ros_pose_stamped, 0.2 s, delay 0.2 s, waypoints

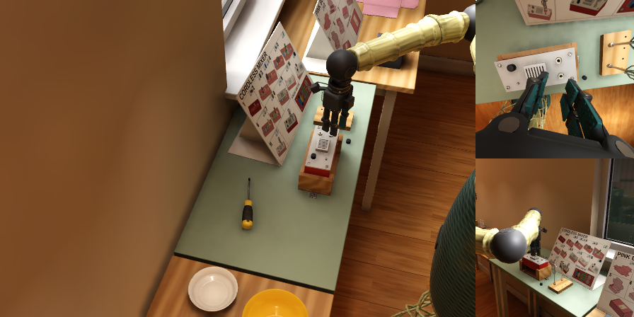R 573 -342 174, 0 1 -100, -30 -95 -1, 34. Base. Camera 286 888 1393, 31 -60 -74, -91 -42 -4
pose: {position: {x: 0.5727, y: -0.3421, z: 0.1735}, orientation: {x: -0.988, y: 0.152, z: 0.003, w: 0.003}}
gripper: {position: 0.0345}
base: {forward: 0.0000, left: 0.0000, turn_left: 0.000}

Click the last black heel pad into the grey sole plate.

pose: {position: {x: 0.5470, y: -0.4256, z: 0.1375}, orientation: {x: -0.991, y: 0.137, z: 0.002, w: -0.001}}
base: {forward: -0.0001, left: 0.0000, turn_left: -0.001}
